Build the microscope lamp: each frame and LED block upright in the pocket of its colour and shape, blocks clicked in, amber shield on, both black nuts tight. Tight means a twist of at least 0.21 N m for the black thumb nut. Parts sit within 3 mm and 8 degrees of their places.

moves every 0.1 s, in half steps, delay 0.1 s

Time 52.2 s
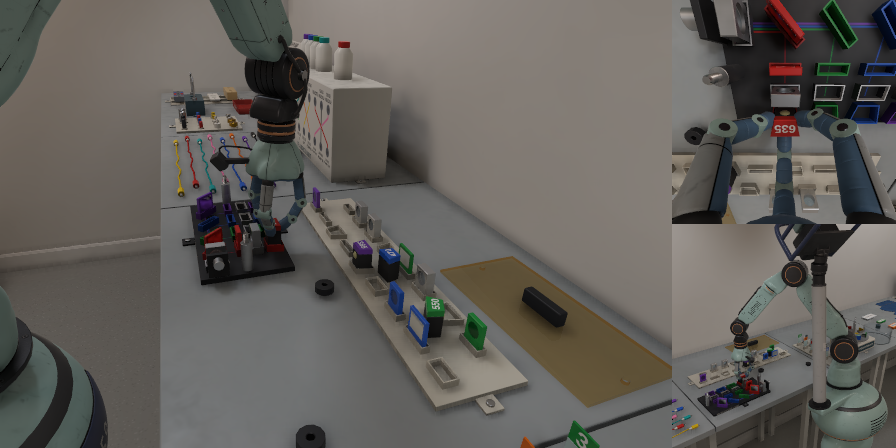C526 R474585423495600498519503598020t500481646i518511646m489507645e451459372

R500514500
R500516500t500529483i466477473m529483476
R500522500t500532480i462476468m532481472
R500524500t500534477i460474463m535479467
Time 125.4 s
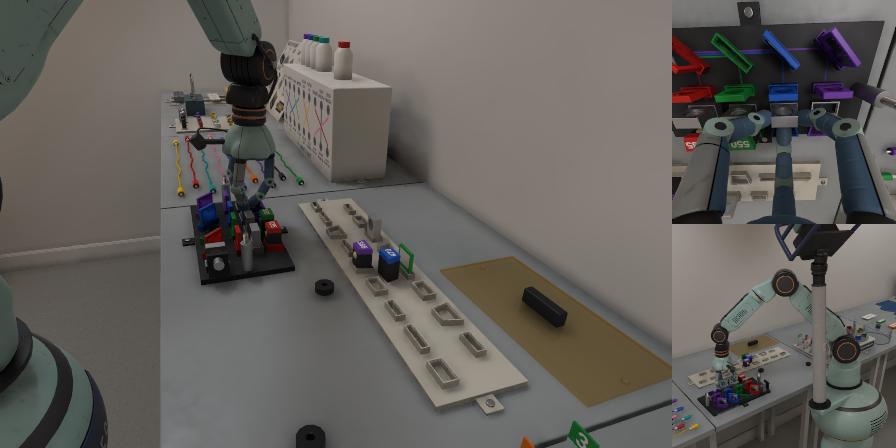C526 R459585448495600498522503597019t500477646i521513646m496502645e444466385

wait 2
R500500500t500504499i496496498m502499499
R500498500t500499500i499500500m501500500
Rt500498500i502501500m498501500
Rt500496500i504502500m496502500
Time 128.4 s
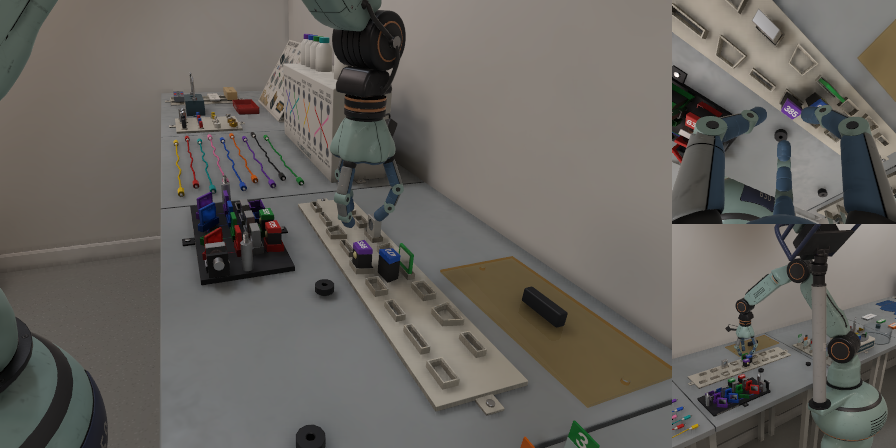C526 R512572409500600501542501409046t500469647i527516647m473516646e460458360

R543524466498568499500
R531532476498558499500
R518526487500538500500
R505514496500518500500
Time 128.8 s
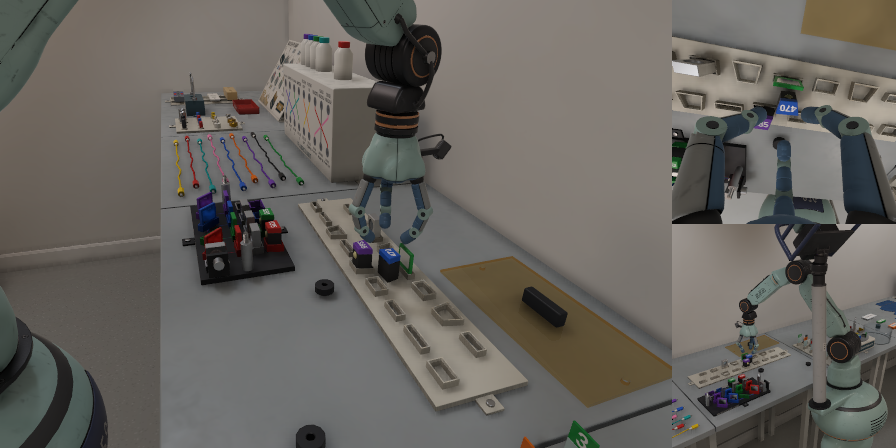C526 R520576402500600500498500400046t500469647i527516647m473516646e466462359

R500506500
hold
hold
hold
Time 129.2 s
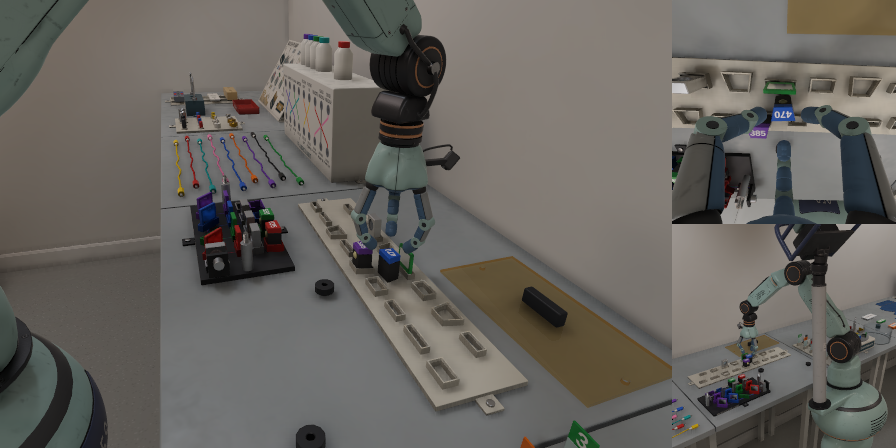C526 R522579401500600500485500401046t500469647i527516647m473516646e468463360

hold
R501518503t500506500i496497500m504498500
R502536505500502500500
R500536504t500506500i496497500m504498500
R499524502t500506500i495498500m504497500
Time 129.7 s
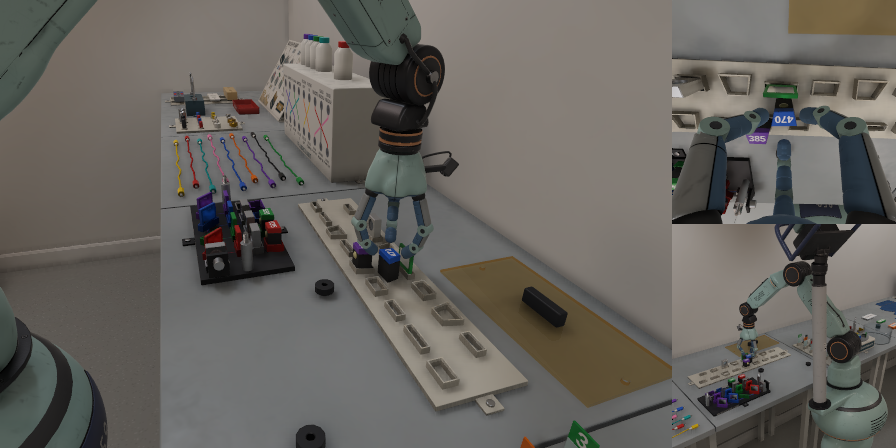C526 R522583402500600500484500401040t500473647i524514647m476514647e469465361

R498512499t500505500i495498500m504497500
Rt500506500i495498500m504497500
Rt500503500i498499500m504498500
Rt500500499i500500499m504498500
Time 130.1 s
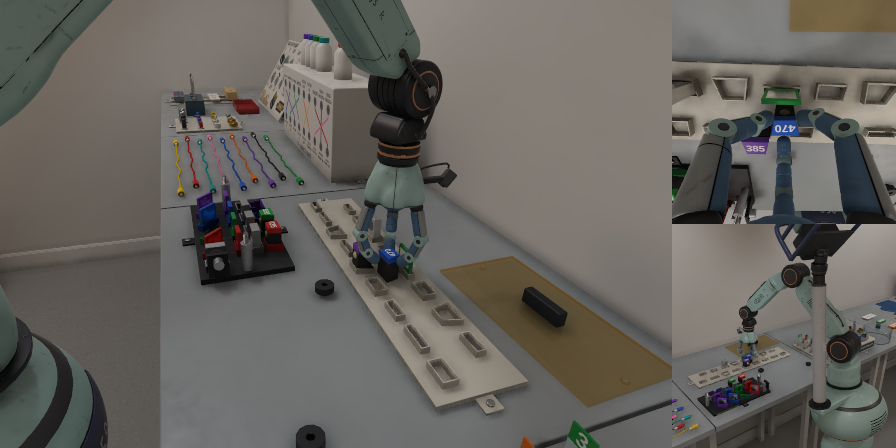C526 R522586402500600500484500401029t500479647i520512647m480511647e470466362

Rm504498500
Rm504498500
Ri500499500m504498500
Rm504498500
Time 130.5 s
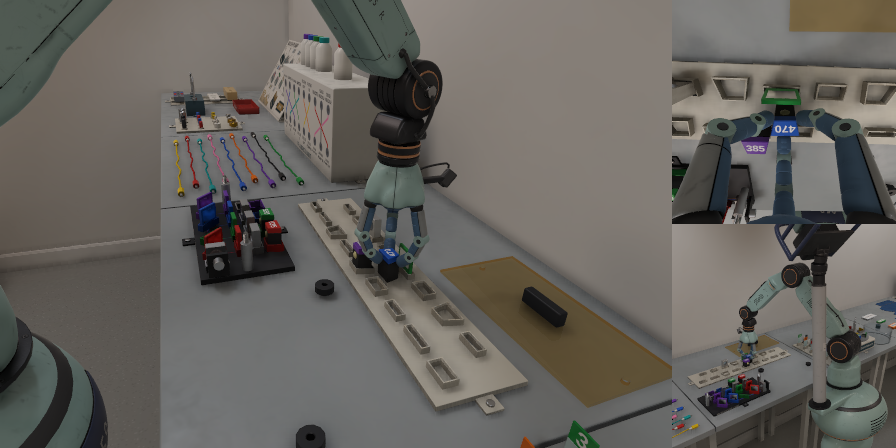C526 R522586402500600500484500401027t500478646i520513646m484509647e470466362

Ri501500500m504497500
Ri499499500m501499500
Rt500507497i490494496m509495495
Rt500514494i482490491m515491490
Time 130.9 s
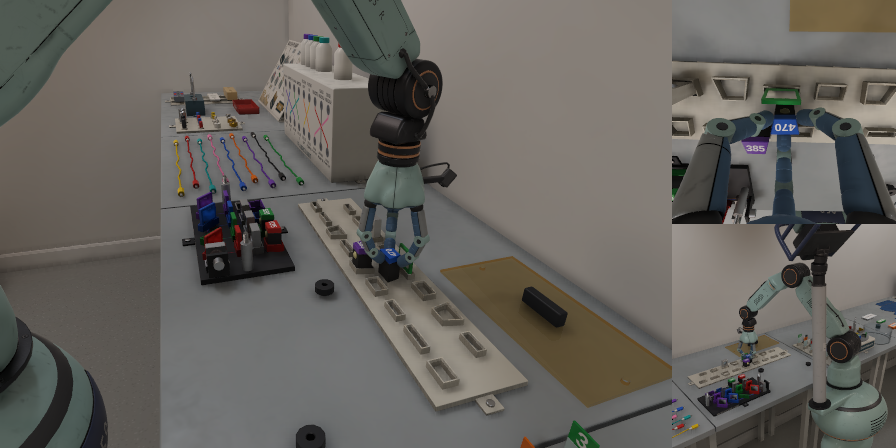C526 R522586402500600500484500401025t500478646i521512647m487507647e470466362

Rt500517492i479488488m519489487
Rm518490488
R500496500i480487489m518490488
R500476500t500516492i480486488
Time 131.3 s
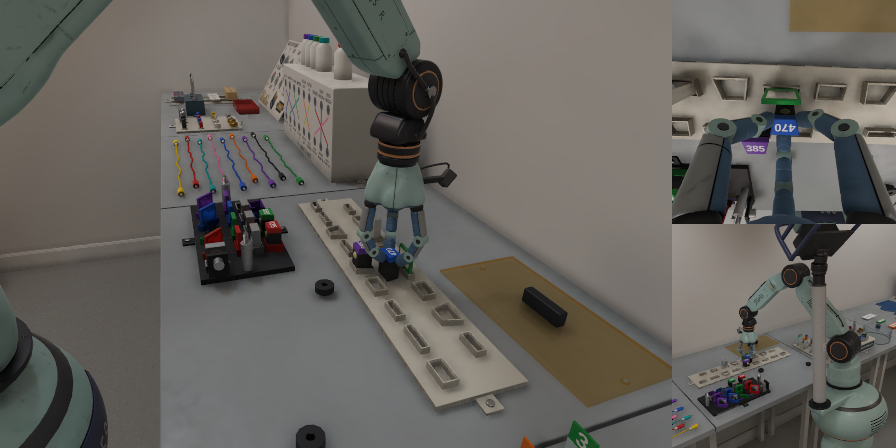C526 R522586402500600500484500401020t500480646i518512646m489506645e470466362

R500454500500498500500m519490487
R498434504500484500500t500517492i479486487m520489487
R494424508500466500500t500518491i477485486m521489486
R479438518500446500500t500521489i475483483m523487483
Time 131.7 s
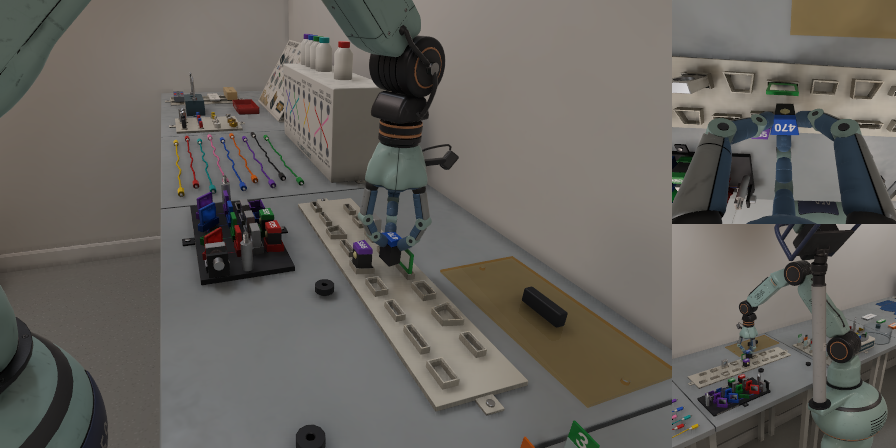C526 R522579402500600500486500401020t500480646i519511646m489506645e467462360

R463458530500432500500i474483482m524487482
R453478541500426500500
R450490546500424500500m524487483
R450498546502424501500
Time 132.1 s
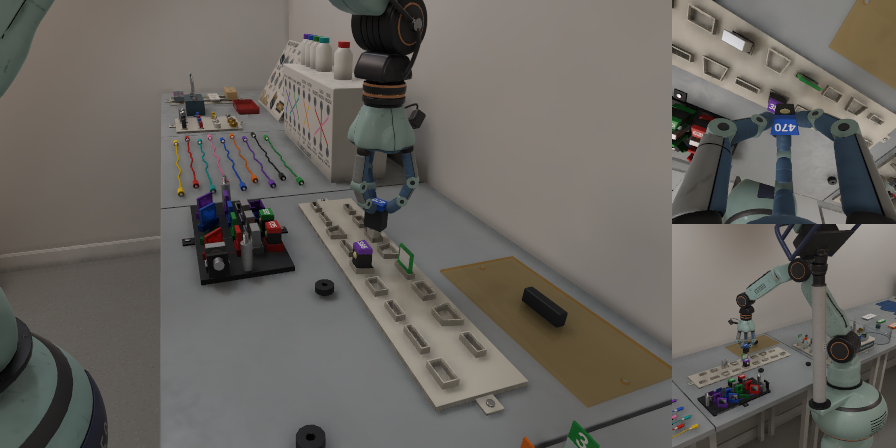C526 R515567408500600500536500407020t500480646i519511646m490506645e460457359

R449500545502426501500
R449500545502426501500
R449500545502426501500
R449500545502424501500
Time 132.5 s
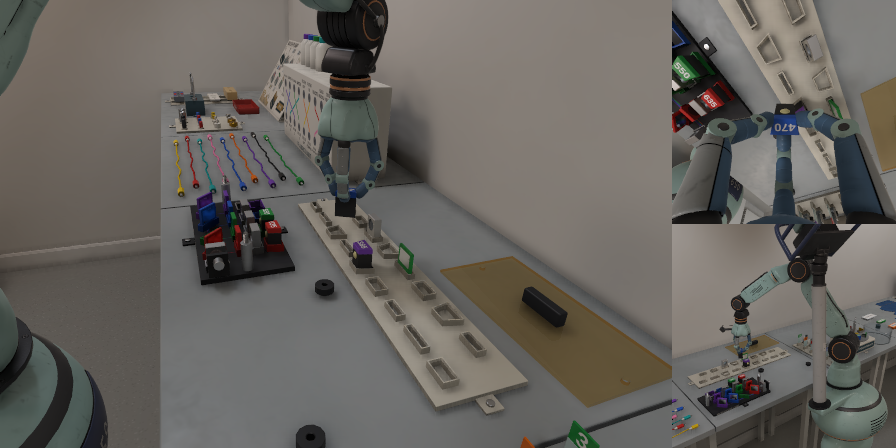C526 R503566418500600501581501441020t500480646i519511646m490506645e456456362

R449498545502426501500
R450498546502426501500t500522488i474482482m523487483
R450500546502426501500
R449502545502426501500
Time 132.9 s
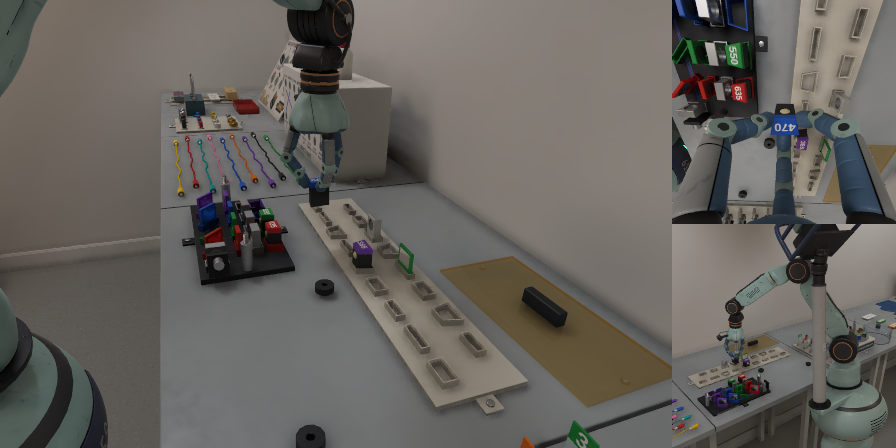C526 R493566426499600502599501487020t500480646i519511646m490506645e452456366

R449500545501426503500
R450500546501424503500
R450500546501424503500
R449502545501426503500
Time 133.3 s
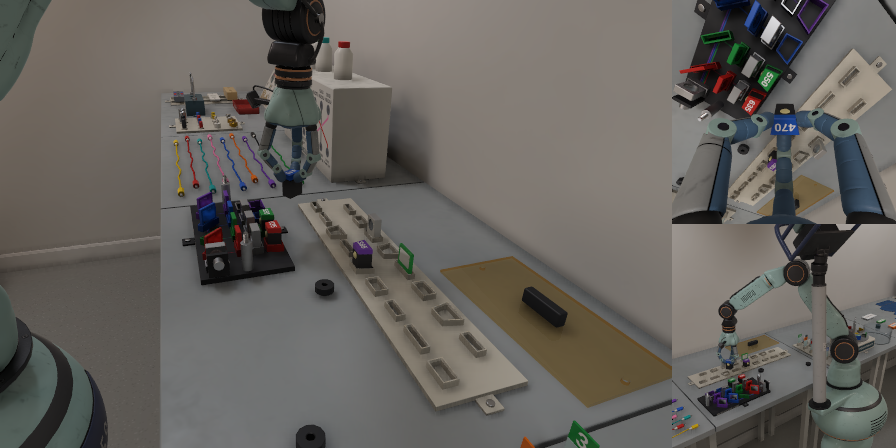C526 R480566438497600501587502549020t500480645i519511646m490506645e449458371

R450506546501426503500
R454518544502424501500
R460532537502428501500
R475550521501448503500
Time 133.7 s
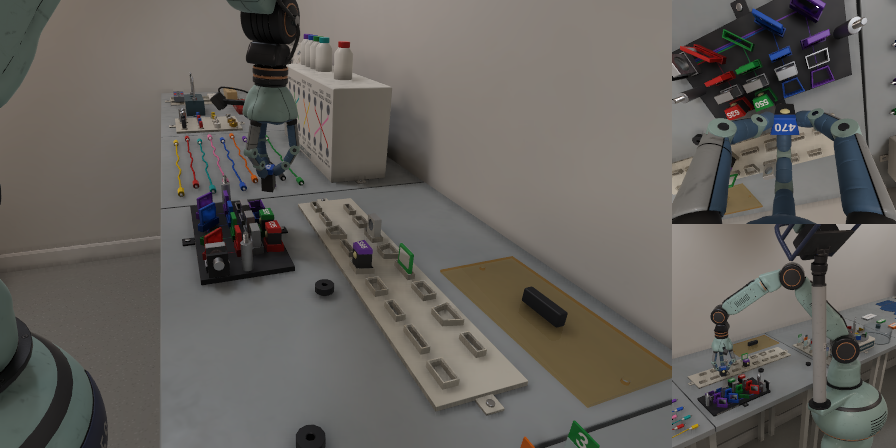C526 R470567446496600500553502585020t500480645i519511646m490506645e445461378

R489562508499466502500
R499546502500484500500i474481482m523487484
R500524500
hold
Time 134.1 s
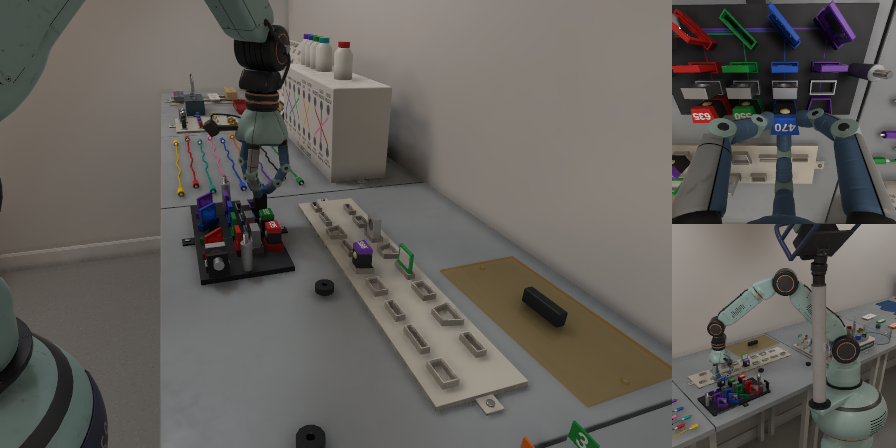C526 R465579450495600498519503598020t500480645i519511646m490506645e446466384

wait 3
R500500500
hold
hold
R502508501t501531480i464476469m532482472
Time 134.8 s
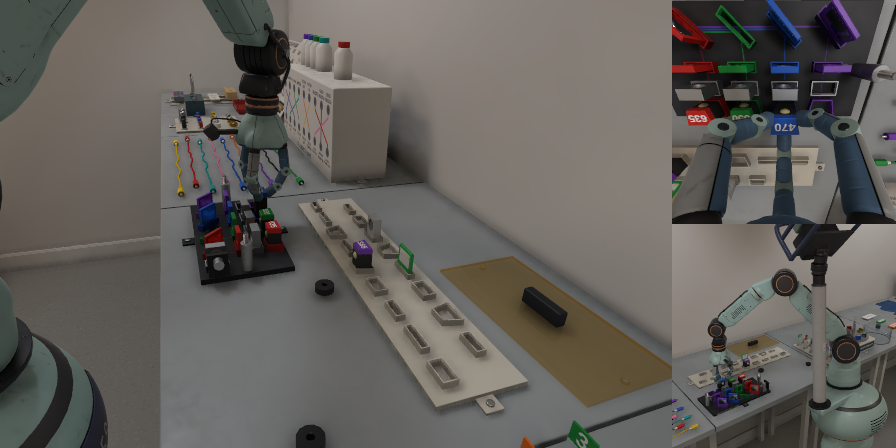C526 R465580450496600498520502598020t500480645i519511646m490506645e446466384

R502516501502500501500t501533477i462474465m534480468
R502518501t501534477i461474464
R501516498t501533477m534480468
R500514500t501533477
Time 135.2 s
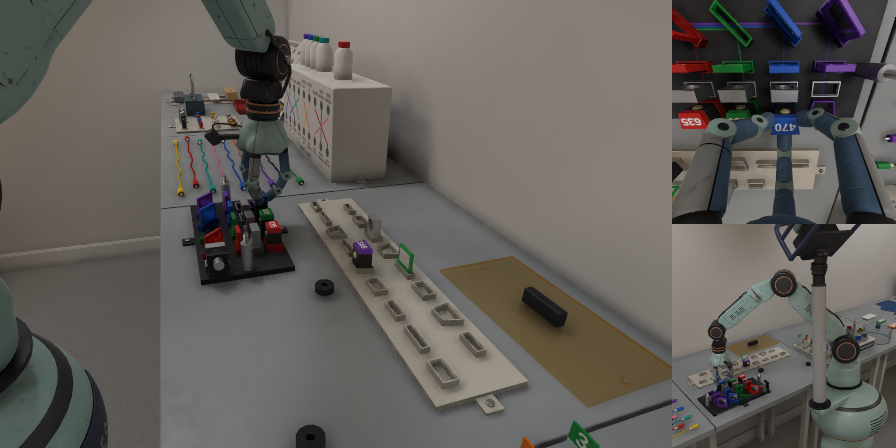C526 R466583450495600499520502598019t500481645i519511645m491506645e447468385

R500514500t501533477i461474463
R500514500
R500514500
R500518500
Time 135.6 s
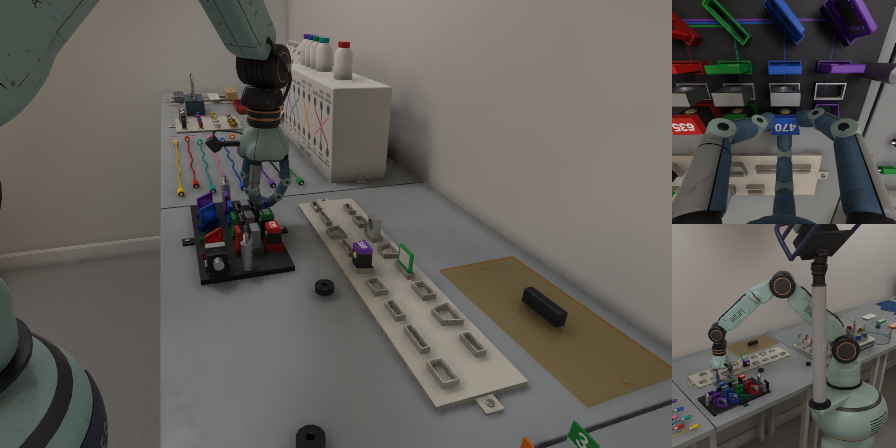C526 R466586450495600499520502598019t500481645i519511645m491506644e447469386

R499522502t501533478i461474464m533480469
R497526501t500532479i460477466m535479464
R497528501
R499528502
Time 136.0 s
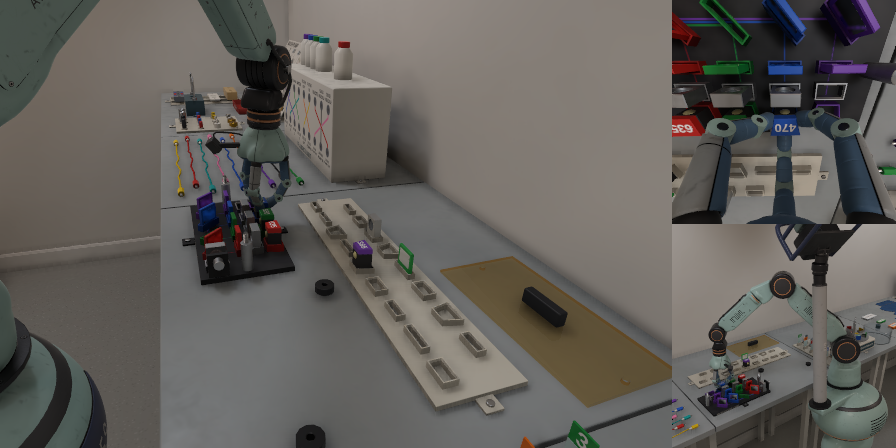C526 R466586450495600500520501598018t500481645i519511645m491506644e447469387

R497528501
hold
Rm534480467
R497524501t500525485i468481477m527484477
R497512501t500509496i488492495m510494494
R496500500t500499500i501500500m499500500
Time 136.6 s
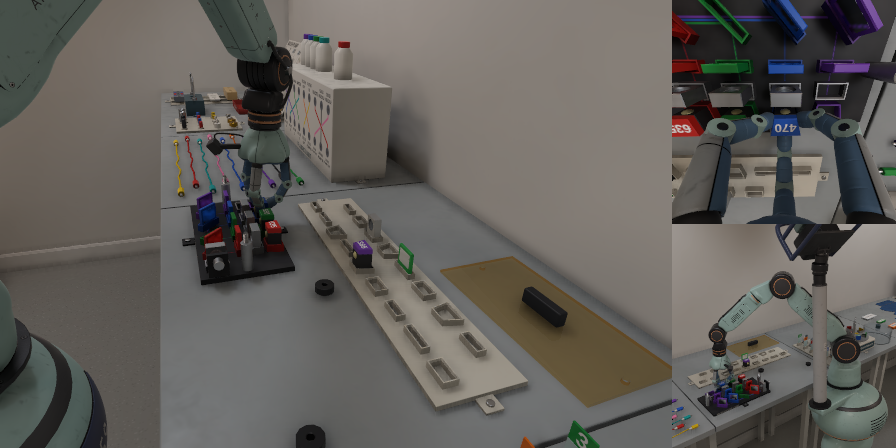C526 R466587450495600500519501598018t500481645i519512645m492505642e448470387

R496498500t500497500i502501500m498501500
Rt500496500i504502500m497502500
R498498499t500494500i505503500m488507501
R500492500t500493501i505502501m485509503
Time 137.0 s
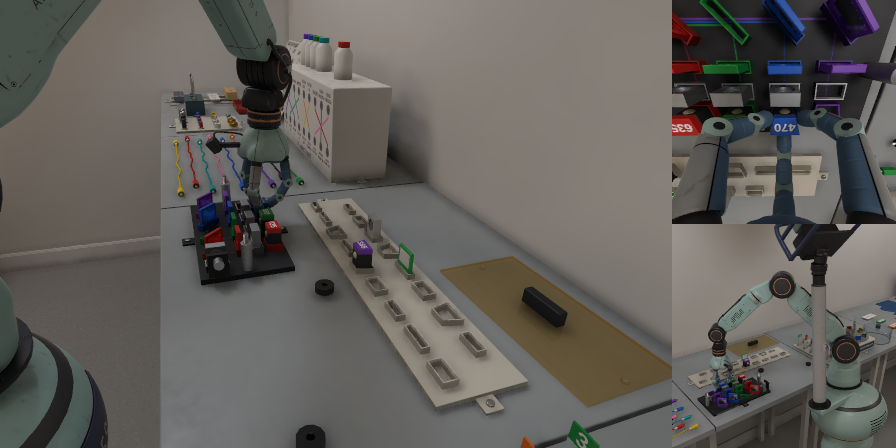C526 R466586450495600499520502598025t500477645i521513646m489507643e447469387

R500474500t500497501i501500501
R504456497m495503502
R519442485
R538440471
